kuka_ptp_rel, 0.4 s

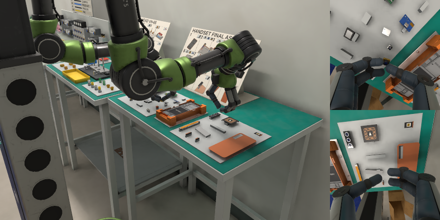R joints 8 0 100 41 -103 90, 459 -204 97, 0 0 -100, 0 -100 0, 10, tips 0 -14 129, 12 13 131, -12 13 131. L joints -13 -10 101 30 -63 128, 425 95 37, 0 0 -100, 55 -83 0, 2, tips 0 10 129, 12 -12 131, -12 -7 130. Torso joints 735. Base. Camera -229 -817 527, 54 73 -43, 80 -60 -2

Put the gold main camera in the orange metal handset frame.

R: PTP_REL {A1 -0.05, A2 -0.10, A3 0.10, A4 0.00, A5 0.06, A6 0.01}
L: PTP_REL {A1 -3.29, A2 12.06, A3 -12.40, A4 3.81, A5 -5.33, A6 -9.63}
L: GRIP(0.0)
